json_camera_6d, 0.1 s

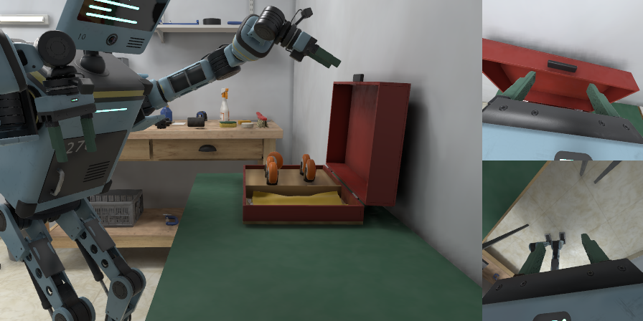R -346 -20 851, 11 96 25, -41 28 -87, 70. L 258 -279 1152, 86 51 10, 0 20 -98, 100. Base. Camera 1150, 0 -98 -19
{"right": {"position": [-0.346, -0.020, 0.851], "rotation": [0.907, 0.006, -0.421, -0.406, 0.275, -0.872], "gripper": 0.070}, "left": {"position": [0.258, -0.279, 1.152], "rotation": [0.516, -0.838, -0.178, -0.005, 0.204, -0.979], "gripper": 0.100}, "base": [0.000, 0.000, 0.000]}

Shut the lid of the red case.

{"right": {"position": [-0.388, -0.016, 0.819], "rotation": [0.888, 0.061, -0.456, -0.458, 0.211, -0.864], "gripper": 0.070}, "left": {"position": [0.262, -0.283, 1.156], "rotation": [0.501, -0.850, -0.165, -0.005, 0.187, -0.982], "gripper": 0.100}, "base": [0.000, 0.000, 0.000]}
